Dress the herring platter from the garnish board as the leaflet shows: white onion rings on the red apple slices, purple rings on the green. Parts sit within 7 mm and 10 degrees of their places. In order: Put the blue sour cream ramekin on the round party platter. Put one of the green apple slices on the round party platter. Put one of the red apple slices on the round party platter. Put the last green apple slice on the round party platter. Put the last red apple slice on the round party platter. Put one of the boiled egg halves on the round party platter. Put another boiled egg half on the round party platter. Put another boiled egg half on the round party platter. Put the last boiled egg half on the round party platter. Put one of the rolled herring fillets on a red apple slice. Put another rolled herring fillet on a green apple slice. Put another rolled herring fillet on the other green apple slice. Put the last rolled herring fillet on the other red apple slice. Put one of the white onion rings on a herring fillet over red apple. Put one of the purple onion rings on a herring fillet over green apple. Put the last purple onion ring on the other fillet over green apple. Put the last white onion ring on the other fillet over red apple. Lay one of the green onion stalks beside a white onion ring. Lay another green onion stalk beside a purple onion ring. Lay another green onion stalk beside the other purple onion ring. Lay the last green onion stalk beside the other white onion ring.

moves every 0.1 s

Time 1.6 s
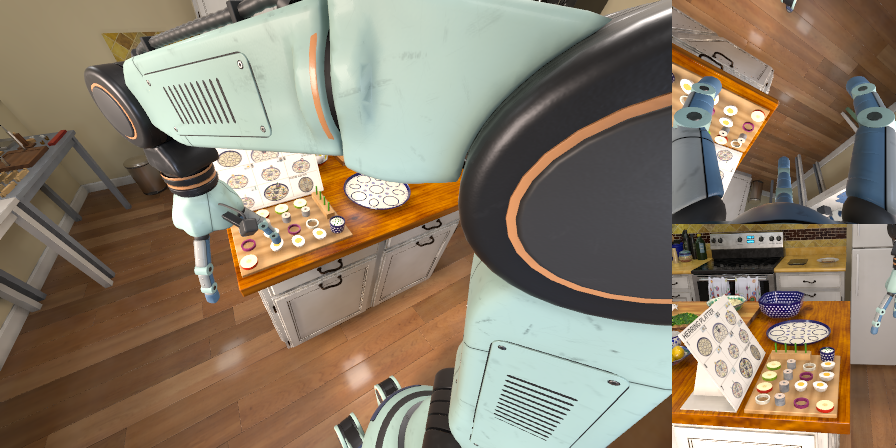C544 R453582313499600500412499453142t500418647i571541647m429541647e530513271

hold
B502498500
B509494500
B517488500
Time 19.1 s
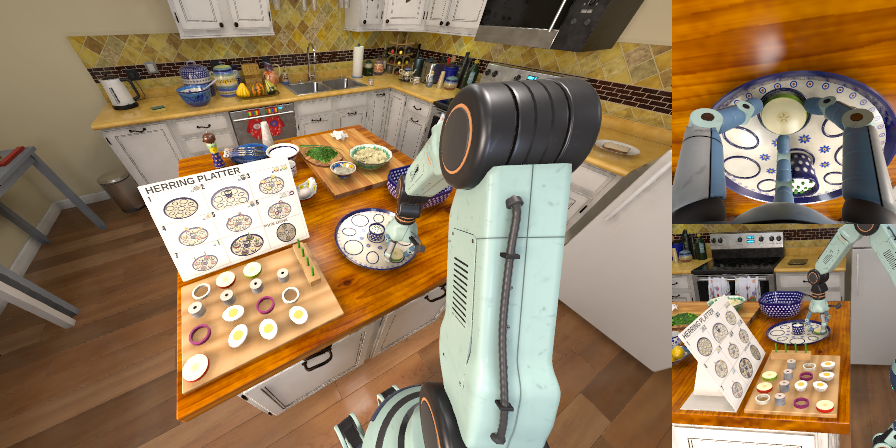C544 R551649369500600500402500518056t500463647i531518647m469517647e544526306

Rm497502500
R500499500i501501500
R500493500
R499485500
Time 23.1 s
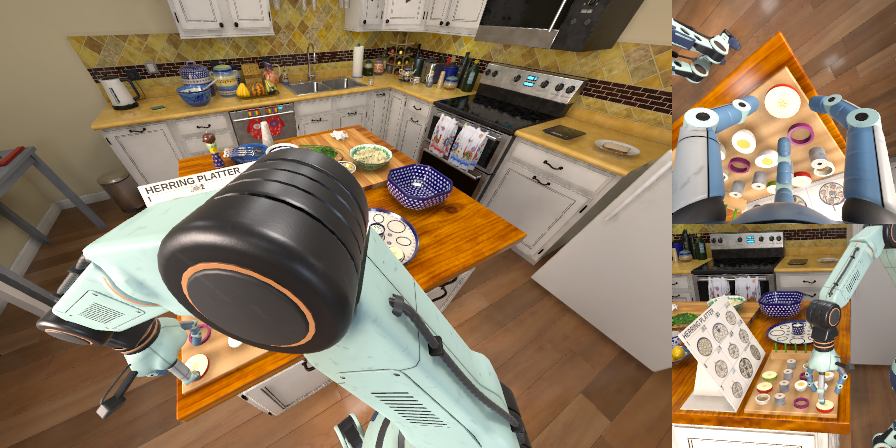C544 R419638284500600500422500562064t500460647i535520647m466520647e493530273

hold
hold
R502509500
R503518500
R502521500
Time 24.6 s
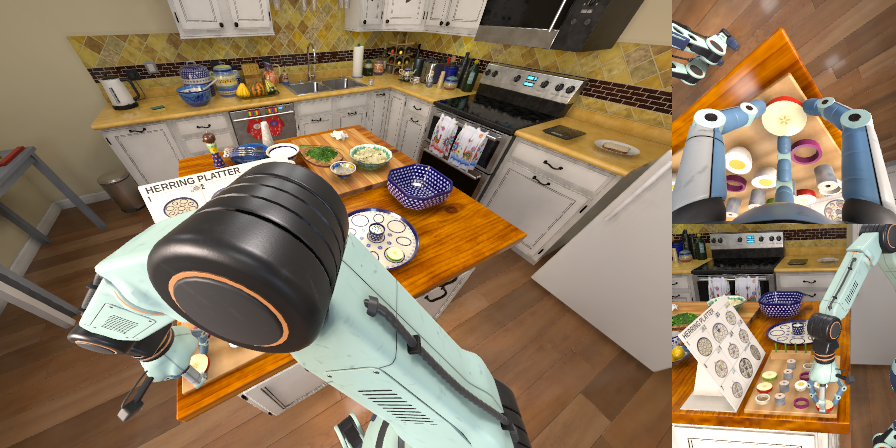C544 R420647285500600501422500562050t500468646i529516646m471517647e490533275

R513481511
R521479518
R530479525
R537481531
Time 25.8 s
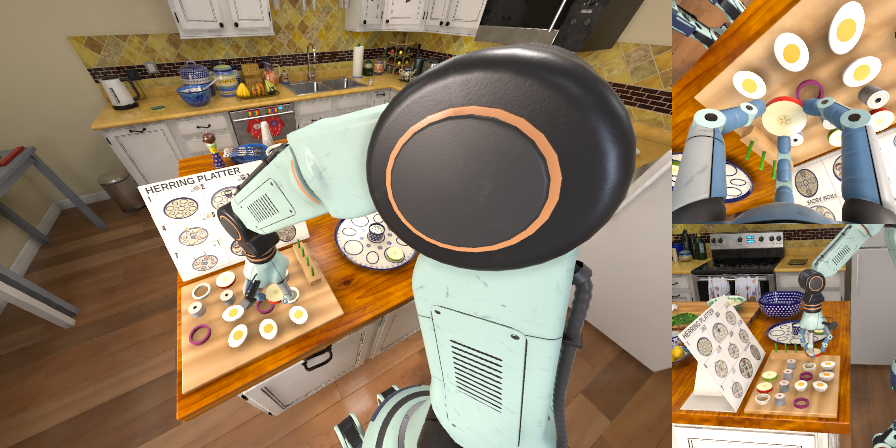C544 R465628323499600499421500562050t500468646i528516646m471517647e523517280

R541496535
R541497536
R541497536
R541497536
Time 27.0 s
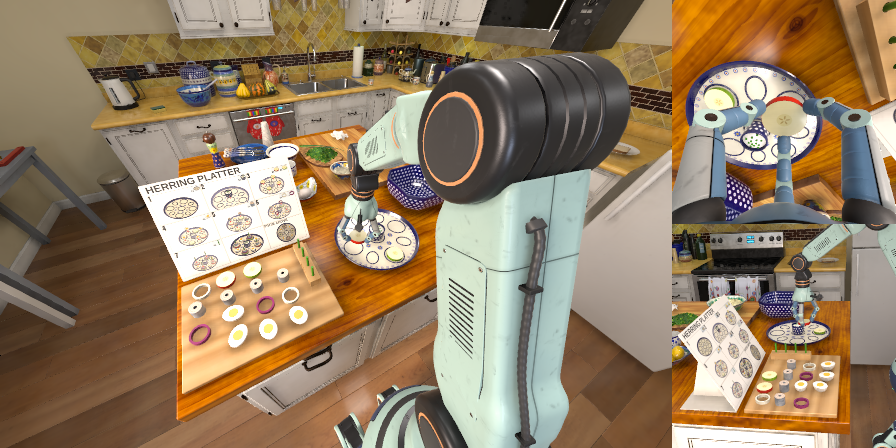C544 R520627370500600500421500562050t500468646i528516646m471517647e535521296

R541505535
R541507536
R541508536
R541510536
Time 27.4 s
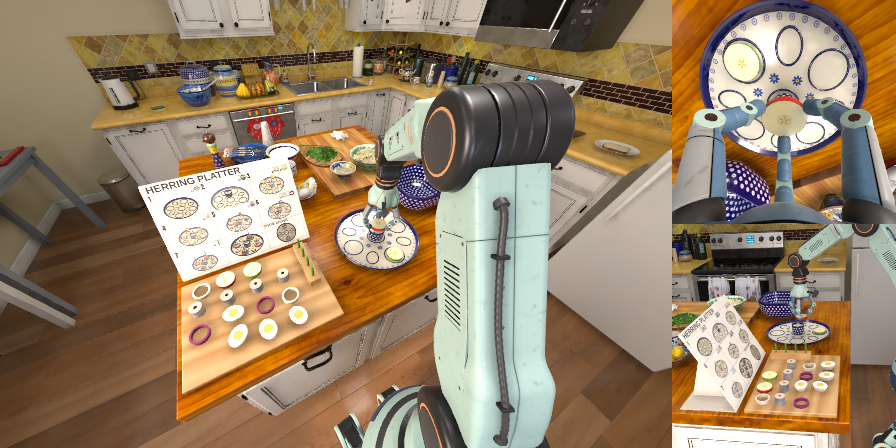C544 R538629386500600500421500562050t500468646i528516646m471517647e540528308

R540513535
R538516533
R532519527
R524520521
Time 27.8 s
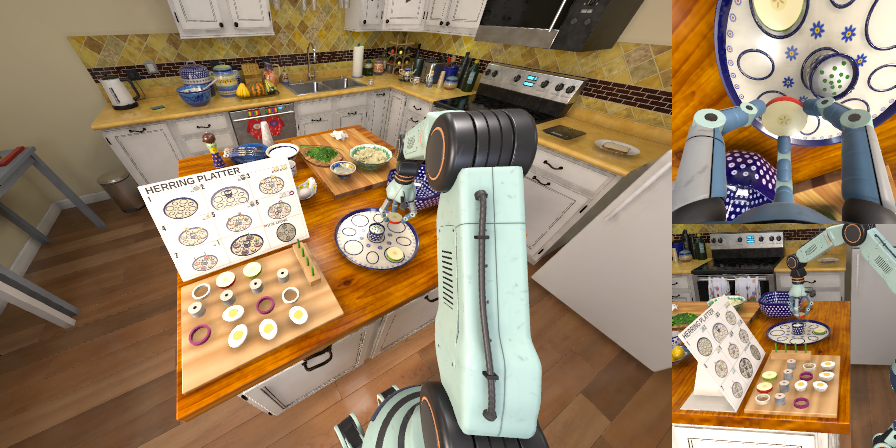C544 R553635398500600499421500562050t500468646i528516646m471517647e547538320

R514518513
R506515506
R502509502
R500502501500500500500
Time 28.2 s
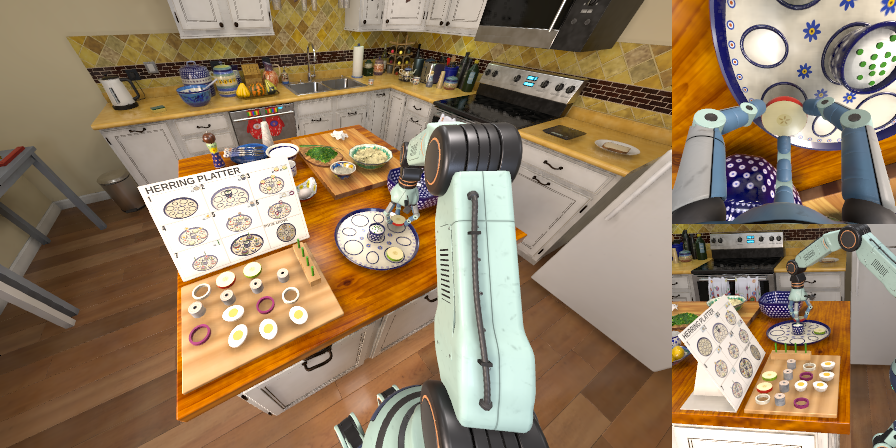C544 R559642403500600500421500562050t500468646i528516646m471517647e549543325

hold
R500500500
R500501499
R500506499
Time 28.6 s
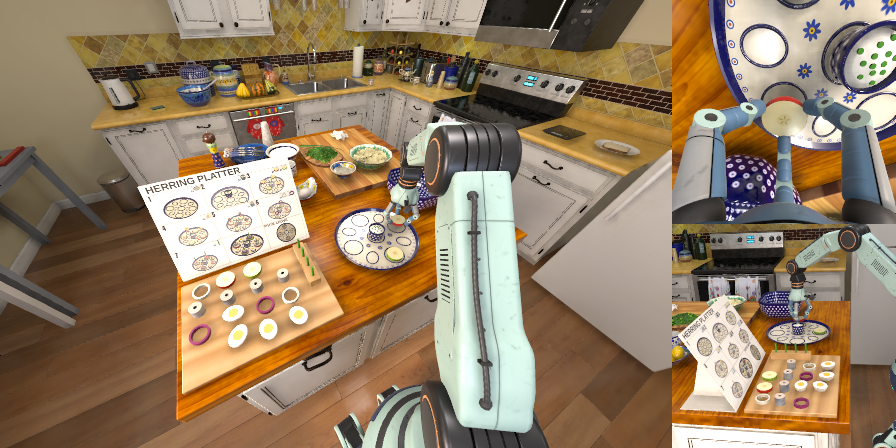C544 R559642403500600500421500562050t500468646i528516646m471517647e549543325

R500511499
R500512499
R500510499
R500507500
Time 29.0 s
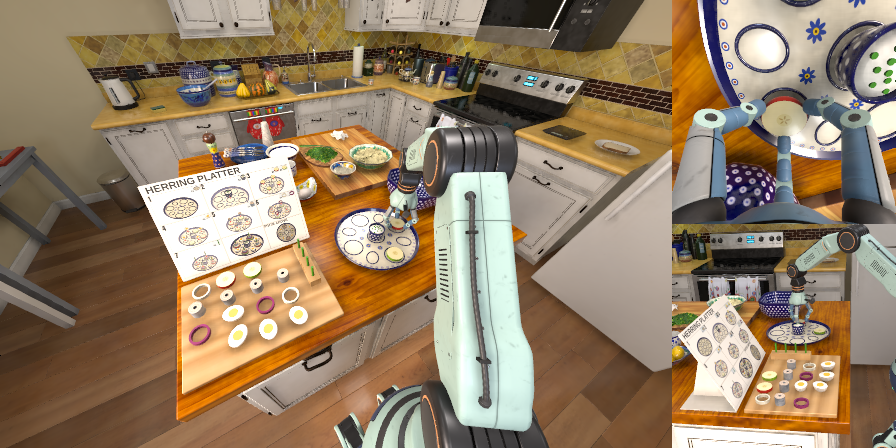C544 R559647403500600500421500562050t500468646i528516646m471517647e549544326

R500505500t500503500i496497499m505497499
R500503500t500501500i499499500m502499500
Rt500499500i501501500m499501500
Rt500497500i503502500m497502500
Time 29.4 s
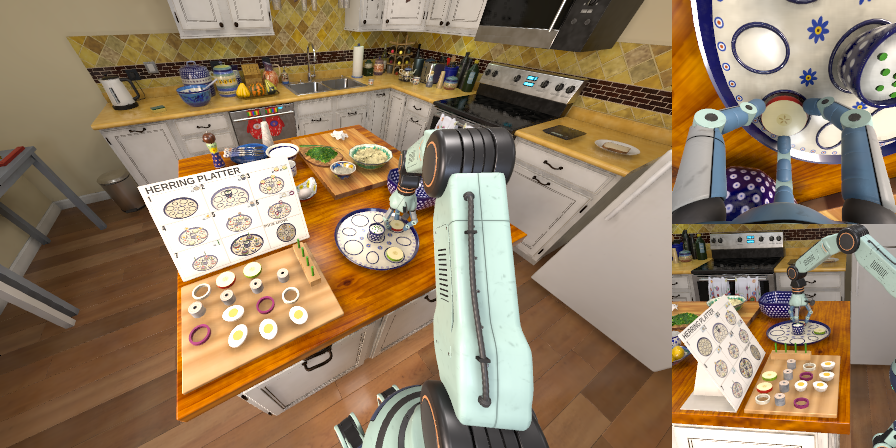C544 R559648403500600500421500562051t500467647i529517647m471517647e549545327

Rt500495500i504503500m495503500
R500501500t500495500
hold
Rm499500500
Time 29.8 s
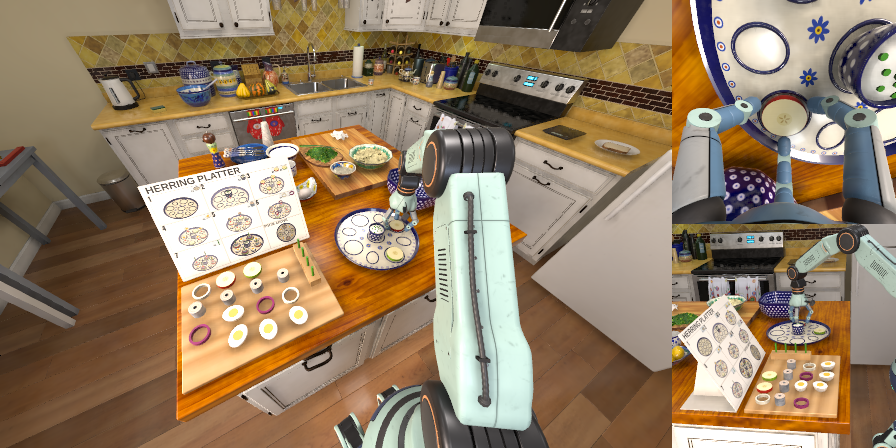C544 R559649403500600500421500562061t500461647i533519647m466520647e549545327

hold
R500496500
R500488500
R498479499
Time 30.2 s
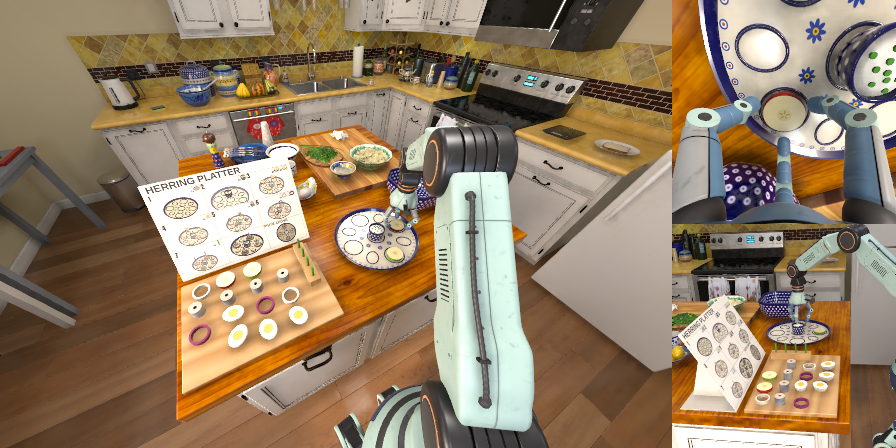C544 R559645403500600500421500562062t500461647i533519647m466519647e549544326

R495471498
R487466495500499500500t500498500i502501500m499501500
R476464490500496500500
R466467486500492500500
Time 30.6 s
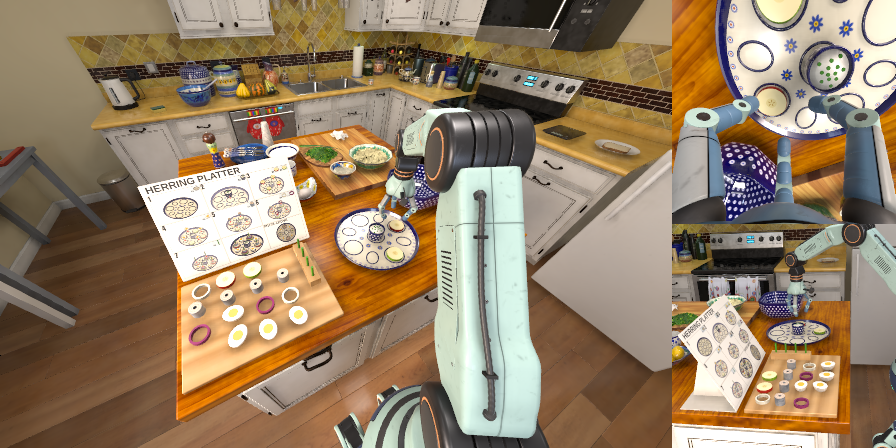C544 R551630399500600500419500558064t500460647i535520647m465520647e546537319

R459475483500489500500
R455482482499488500500
R453487481499488501500
R452491480499487501500
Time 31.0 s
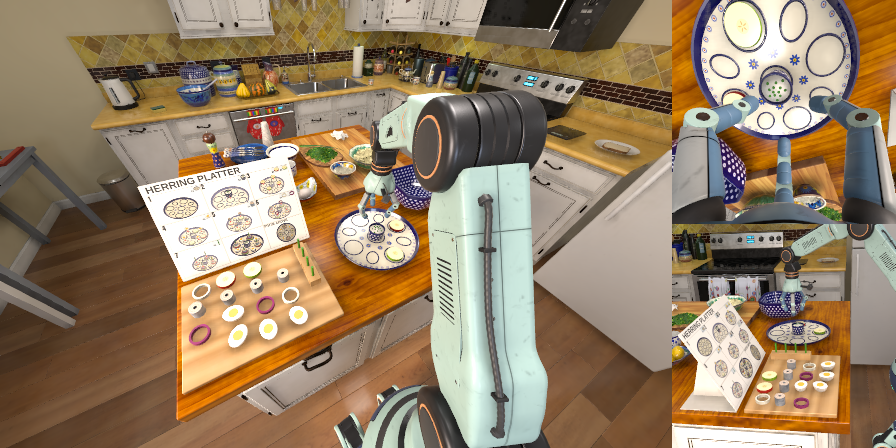C544 R531623391500600500409500542065t500459647i535520647m465520647e539530311

R452495480499487500500
R452498480500488500500
R451499480500487501500
R451500480499487501500
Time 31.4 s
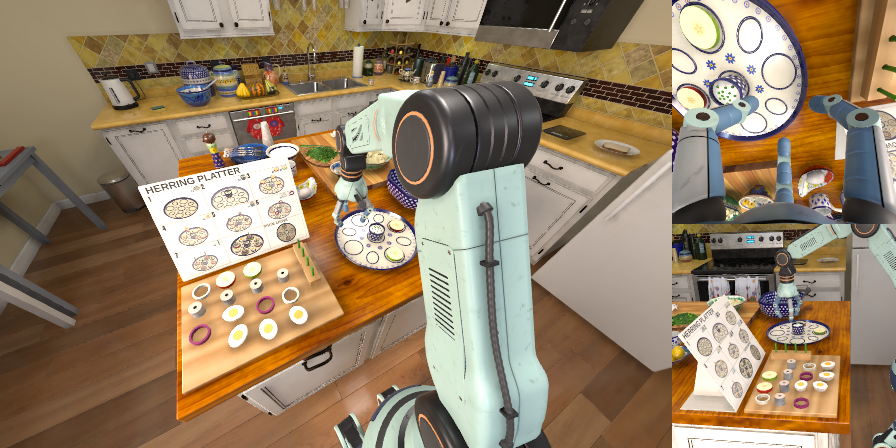C544 R509622382500600500403500523065t500459647i535520647m465520647e531527305

R452502481499488501500
R452504480500487500500
R452505480500487500500
R452505480500488501500
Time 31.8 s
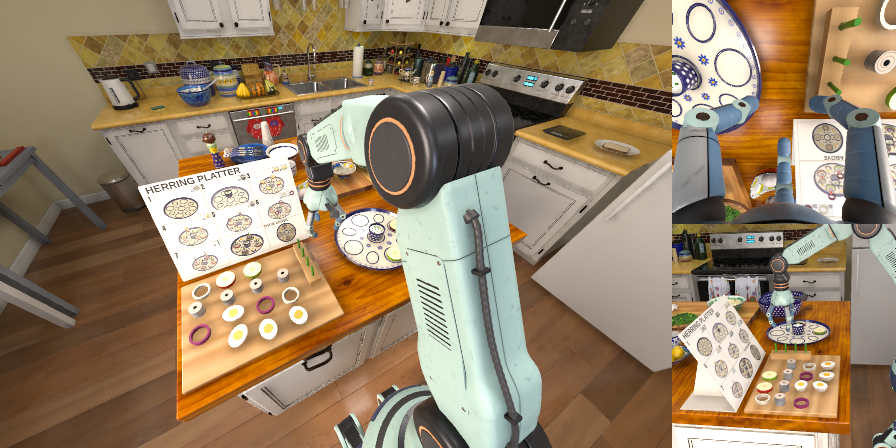C544 R488623373501600500400501504065t500459647i535520647m465520647e524527302

R452507480500487501500
R452508480499487501500
R451508480499487501500
R451510480500487501500
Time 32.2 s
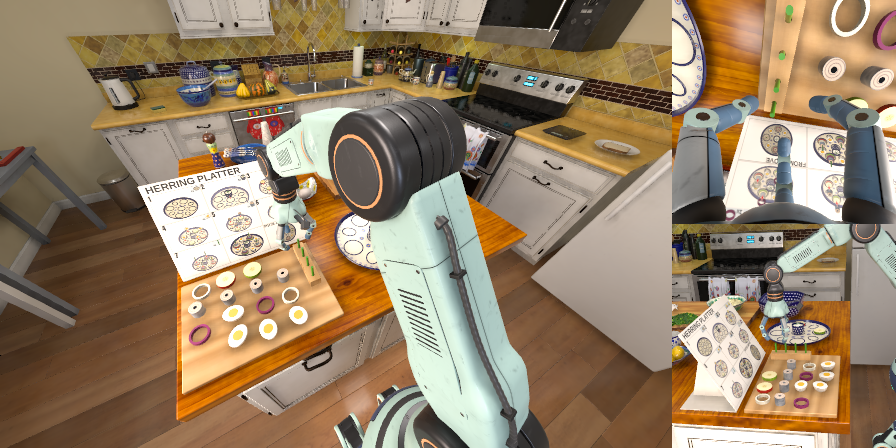C544 R466627364500600500401500484065t500459647i535520647m465520647e515529301

R453511481500488501500
R453512481500488500500
R453513481500487500500
R456513482500487501500
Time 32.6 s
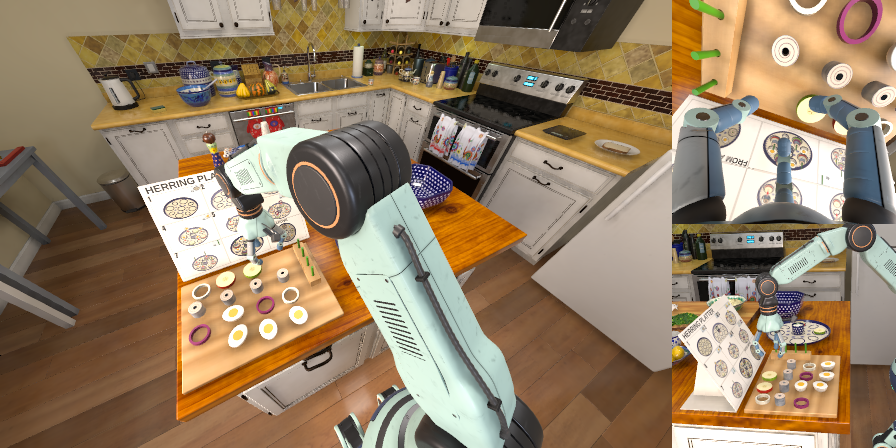C544 R445632356501600500406501466065t500459647i535520647m465520647e505535301

R464513485500487501500
R474512489500489501500
R484511493500492501500
R491508496500494501500
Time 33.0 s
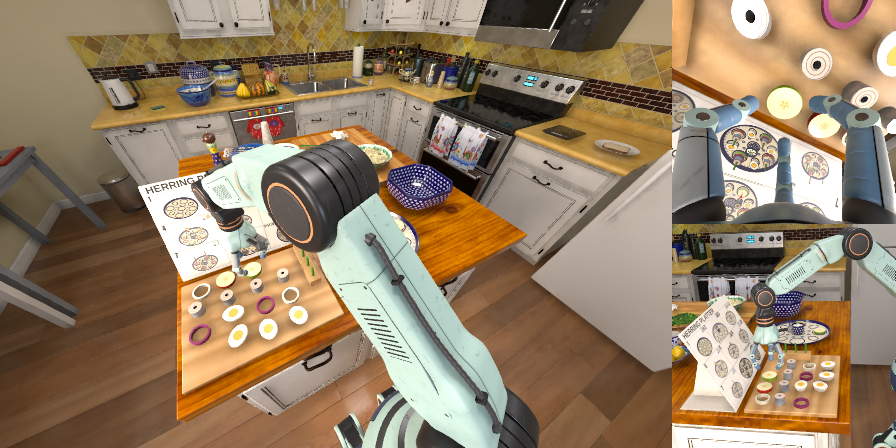C544 R435637351500600500412500452065t500459647i535520647m465520647e497540301

hold
hold
hold
R501508501
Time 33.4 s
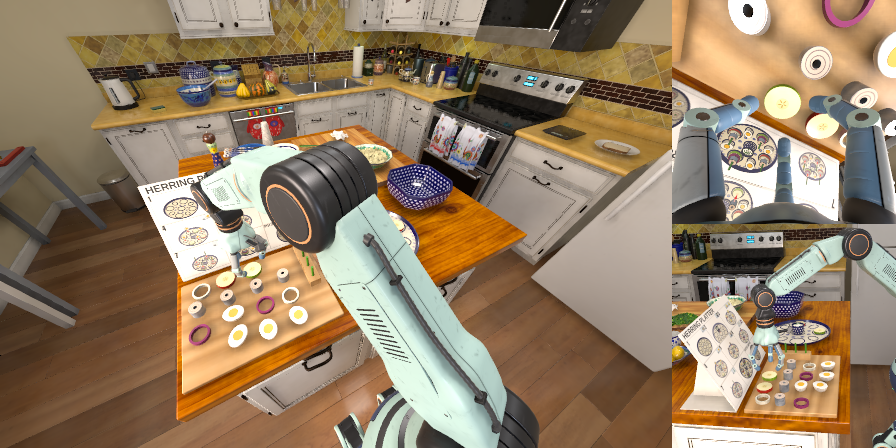C544 R434638351500600500413500450065t500459647i535520647m465520647e497541301

R501517501
R501520501
R500518500t500506500i495497500m505497500
R500513500t500511500i491495500
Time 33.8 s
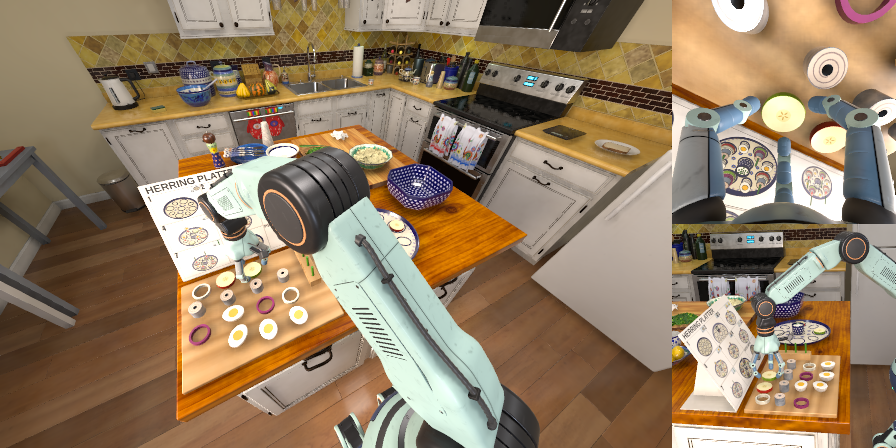C544 R435646351500600500413500451059t500463647i533519647m467519647e495543303

R500508500t500506500i496497500m505497500
Rt500505500i496497500m505497500
Rt500502499i498499499m502499499
R500501500t500506498i493497498m506496498
Ri493496498m507496498
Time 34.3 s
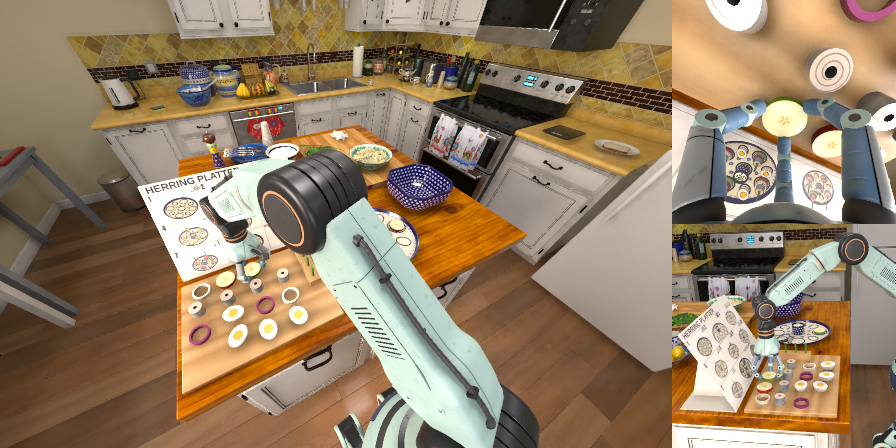C544 R435648351500600500413500451049t500469646i528516646m470517647e494544303

hold
hold
R500493500
R501485500
R504476502
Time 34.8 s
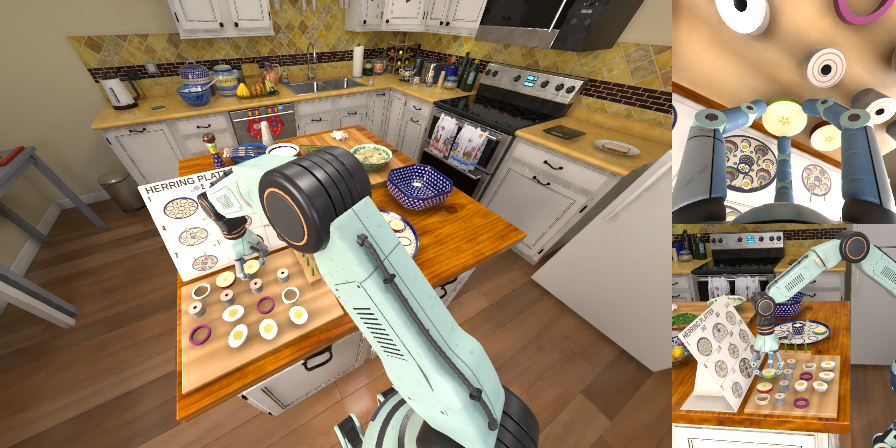C544 R435643351500600500413500450049t500469646i528516646m471517647e495543302

R508470506
R519469513499499499500
R530472520499498499500
R536479525500497500500
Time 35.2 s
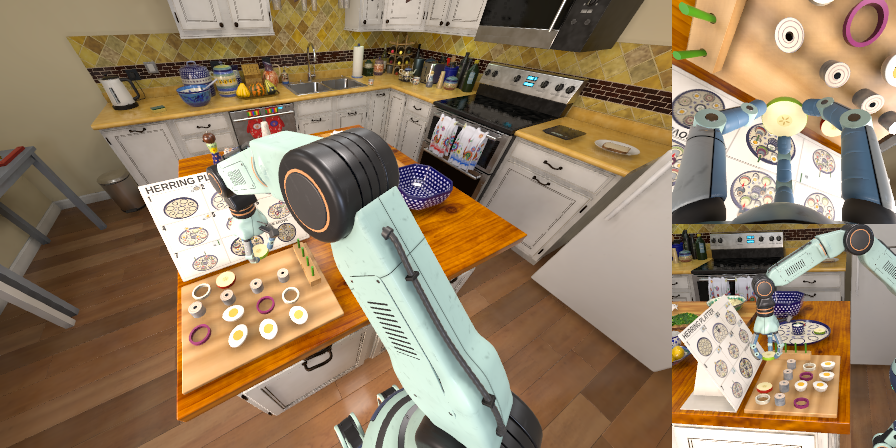C544 R445630358500600500414500449049t500469646i528516646m471517647e502537302

R540486527500496500500
R541492527500496499500
R542495528500496499500
R542498528500496500500
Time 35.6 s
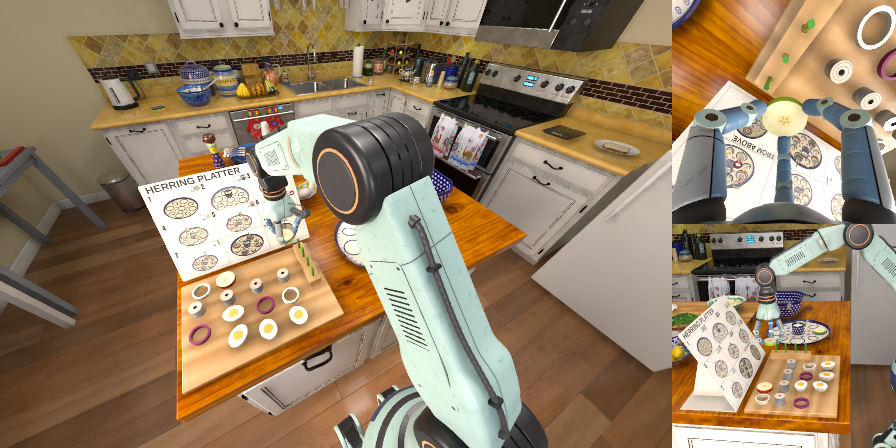C544 R463627371500600500418500443049t500469646i528516646m471517647e511534305

R542501528500496500500
R541503527500496499500
R541504527500496499500
R541505527500497500500
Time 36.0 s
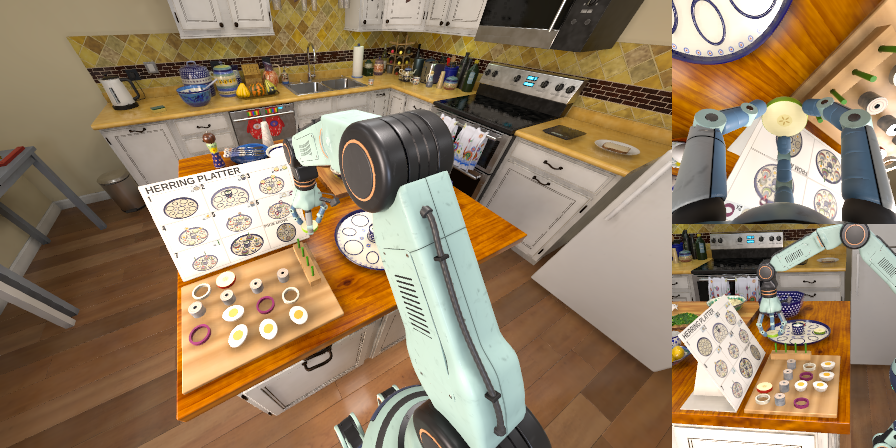C544 R482628383500600499421500438049t500469646i528516646m471517647e518535310

R542506528501497500500
R542507528501496500500
R540508527500496499500
R541510527500496499500
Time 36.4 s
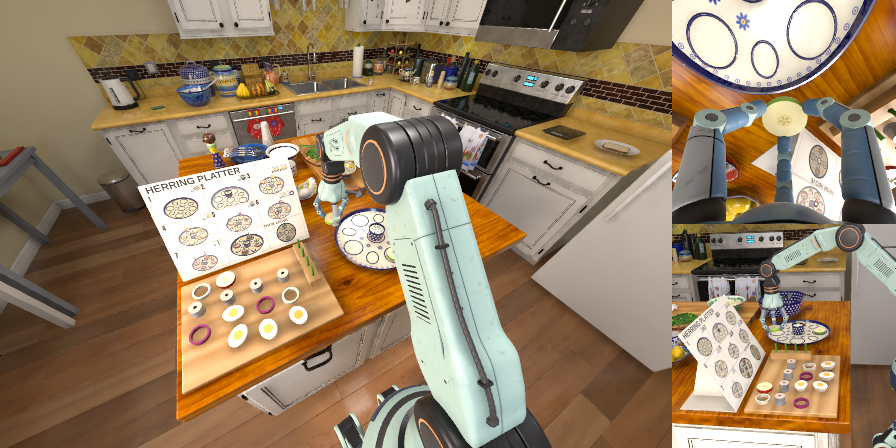C544 R500632395500600499425500434049t500469646i528516646m471517647e524538317

R540511527500496500500
R540512527501496500500
R539513526501496500500
R534514522500496500500
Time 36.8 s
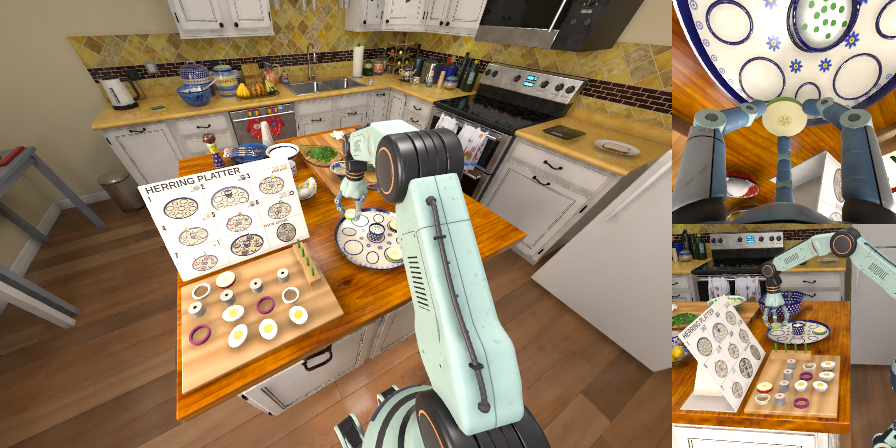C544 R518637407500600499429499429049t500469646i528516646m471517647e531545325

R526513517500496499500
R518511512501497499500
R511510507501498500500
R505506503
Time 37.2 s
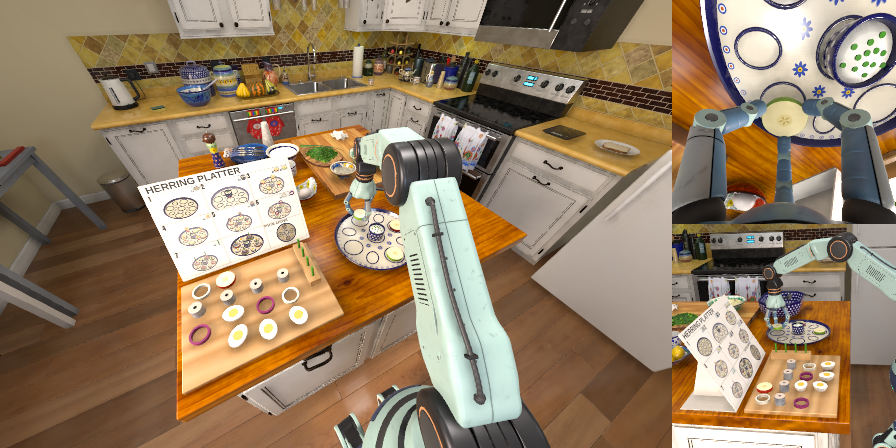C544 R525642411500600500432500426049t500469646i528516646m471517647e535551330

Ri493498498m506496498
hold
hold
hold
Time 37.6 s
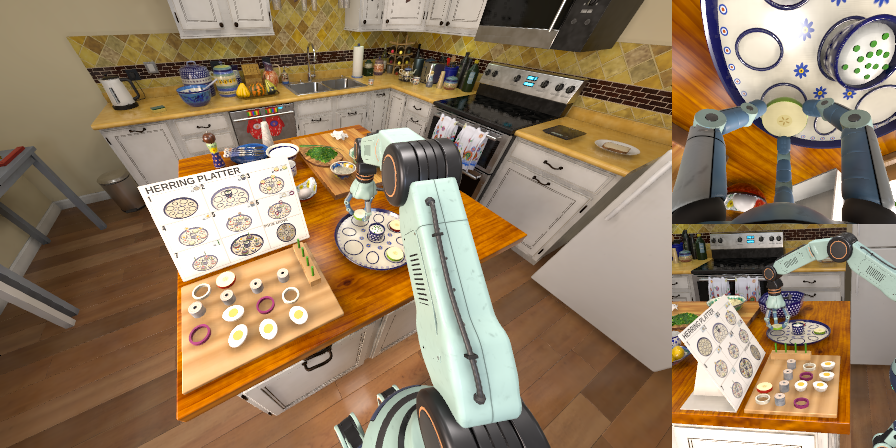C544 R525642412500600500432500426049t500469646i528517646m470517647e535551330

R500506500
R500512500
R500513500i495496499
R500510500
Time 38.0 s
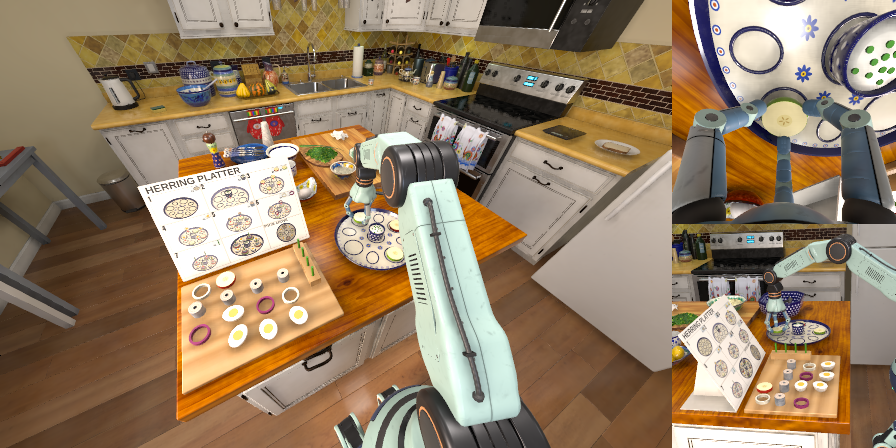C544 R525647412500600500432500426049t500469646i528516646m470517647e535552331

R500507500
R500505500t500504500i495498499m505498499
R500503500t500501500i498499500m502499500
Rt500499500i501501500m499500500
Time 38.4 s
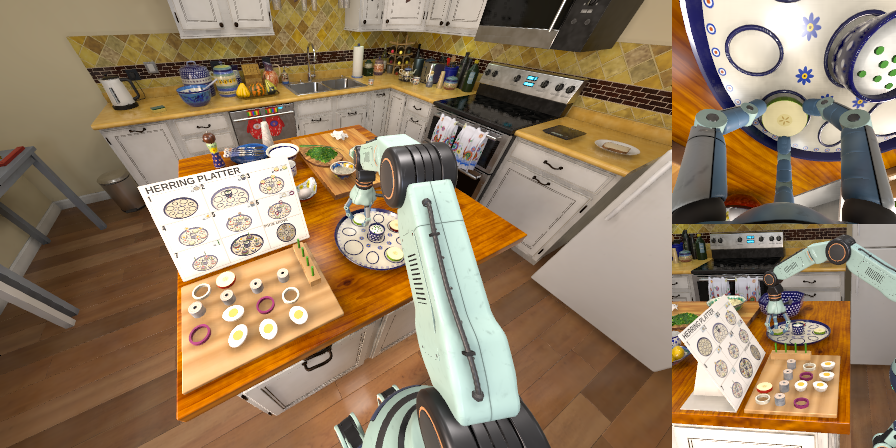C544 R525649412500600500432500426050t500468647i529516647m470517647e535553332

R500501500t500497500i503502500m497501500
Rt500495500i504503500m495503500
Rt500494499i504503499m494503500
Rt500496500i503502500m494503501
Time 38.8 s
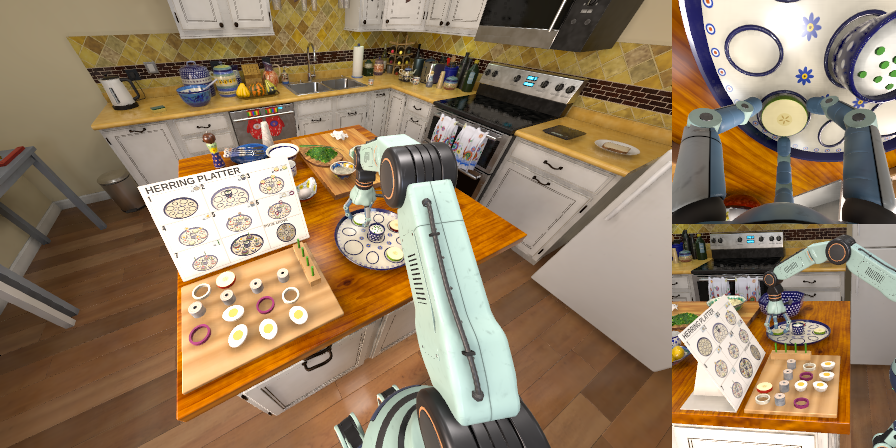C544 R525649412500600500432500426061t500462646i533519646m466520646e535553332

R500499500t500498500m499501500
R500492500
R499484500m502499500
R496475498
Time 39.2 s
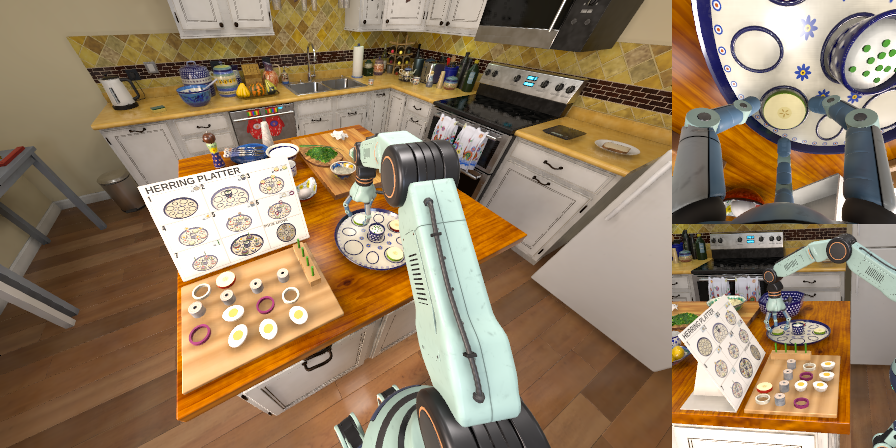C544 R525644411500600500432500426062t500461647i534520647m466520647e535552331

R491468494t500498500i501500500m499500500
R479468486500501500500
R467471479500503500500t500499500
R460477475500504500500
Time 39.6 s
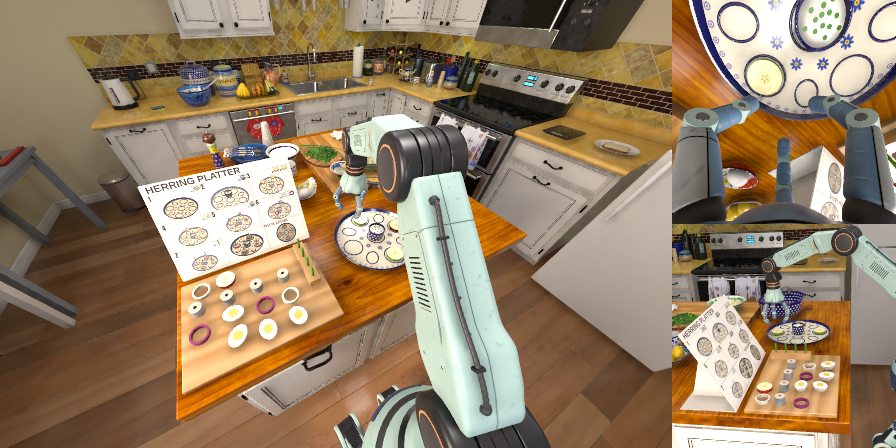C544 R514630405500600501430500428064t500460647i535520647m465520647e531543324

R458484473499505500500
R456489472499506500500
R456493472500506500500
R456495472500505500500
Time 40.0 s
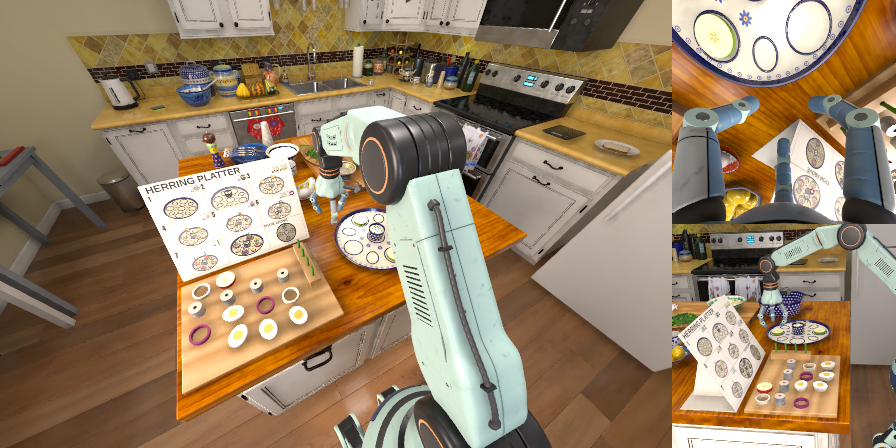C544 R494626392500600501424501435065t500460647i535520647m465520647e524537315

R456497472499505500500
R454499471499506500500
R455501471500506501500
R456501472500505501500
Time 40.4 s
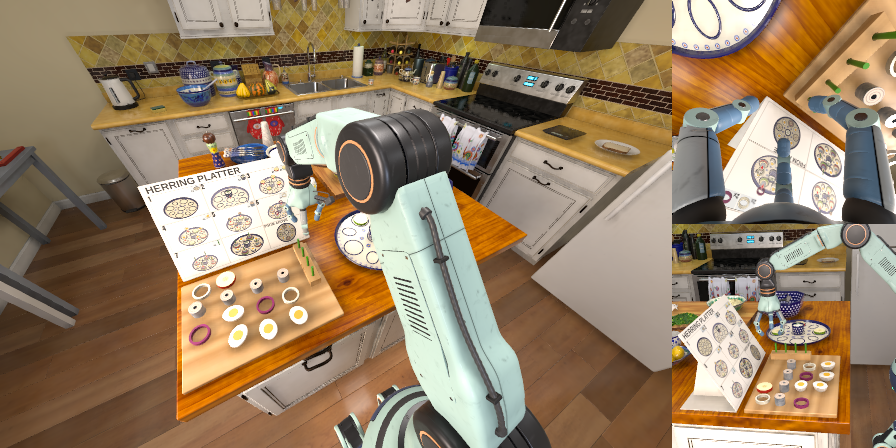C544 R474626379500600501419501441065t500460647i535520647m465520647e517534309

R456502472499505500500
R455504472499506500500
R454505471500506501500
R455506471500505501500
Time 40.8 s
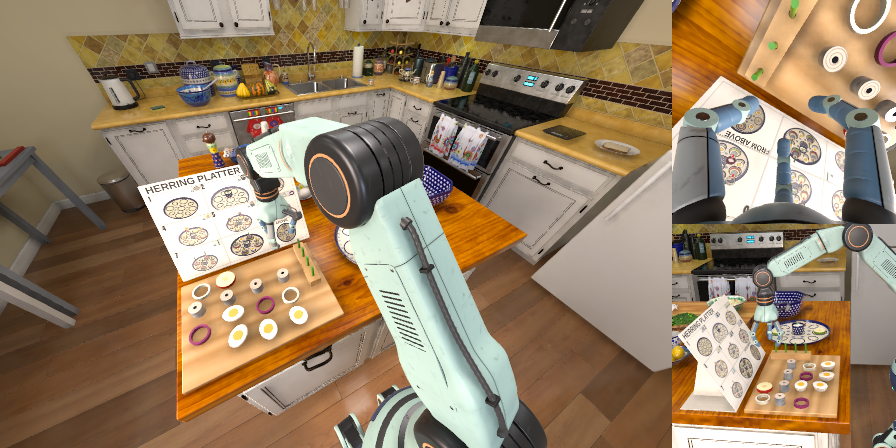C544 R454627366500600500414500449065t500460647i535520647m465520647e509535305

R455506471500505500500
R455507472500506500500
R456509472500506501500
R456510472500506501500
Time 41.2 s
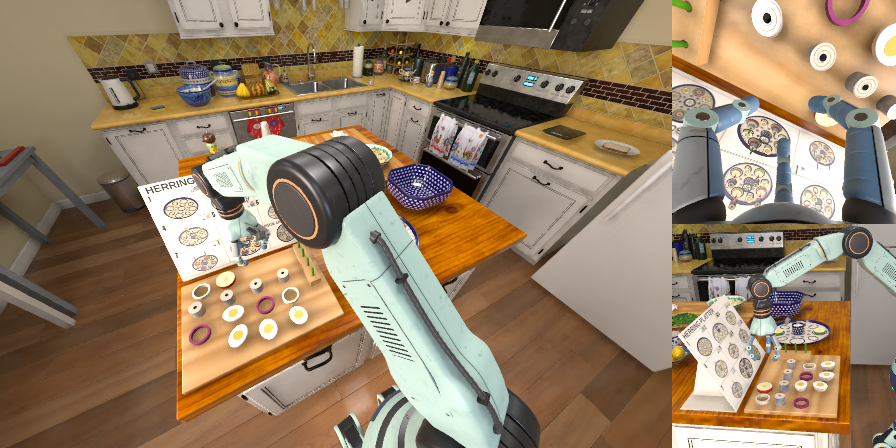C544 R434631353501600500410501457065t500460647i535520647m465520647e499539301

R457511473500506501500
R463512477500505501500
R470511481500505501500
R479510487500504500500
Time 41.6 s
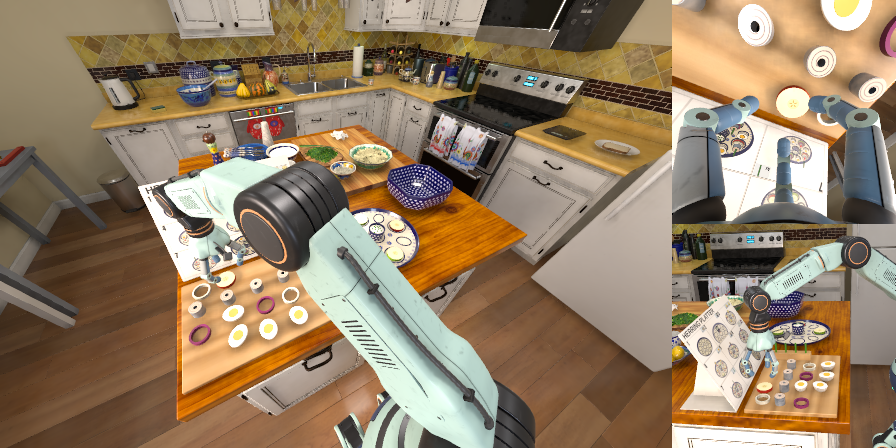C544 R419636344500600500407501464065t500460647i535520647m465520647e489546299

R488509492500503500500
R495505497500502501500
R499502499
hold
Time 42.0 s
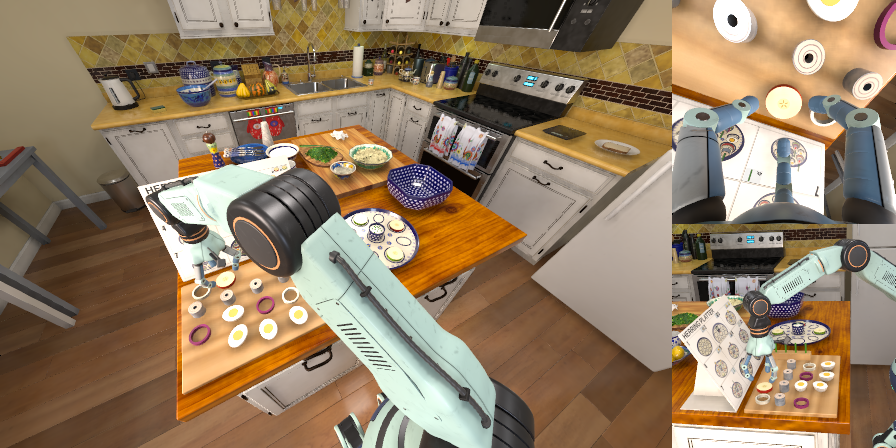C544 R417638342500600500406500466065t500460647i535520647m465520647e487548298

hold
R500509500
R500517500
R501519500
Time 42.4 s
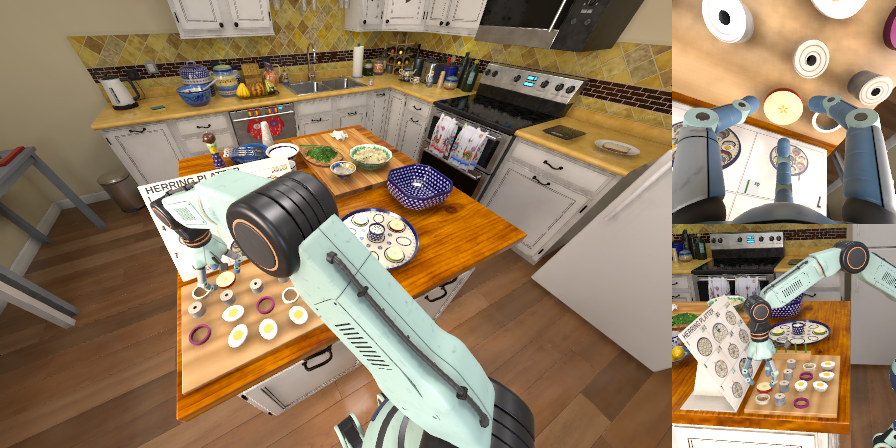C544 R417643342500600500406500466065t500460647i535520647m465520647e486549299

R501518500t500506500i495497500m505497500
R500514500t500510500m509495500
R500508500t500505500m505498500
R500503500t500505500i495497500m505498500
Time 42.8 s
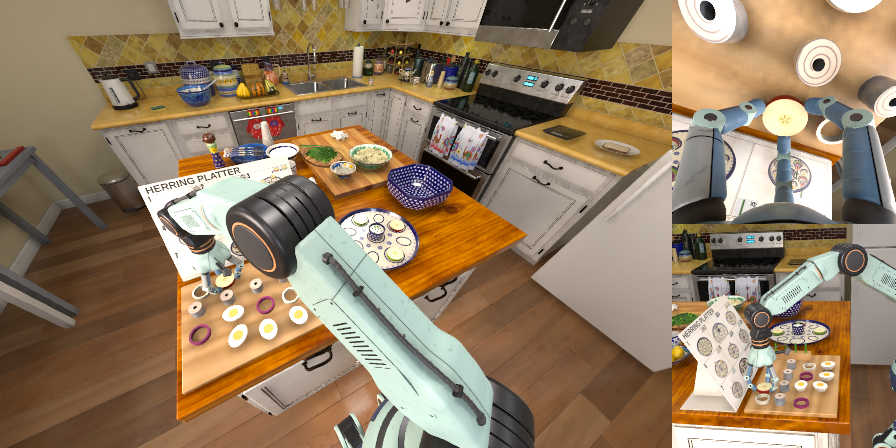C544 R417648342500600500406500466052t500467647i530517647m470517647e485551300

Rt500502499i497499499m502499499
Rt500505498i493496498m507496498
hold
Rt500505499
hold
R500499500
R500493500
R500485501
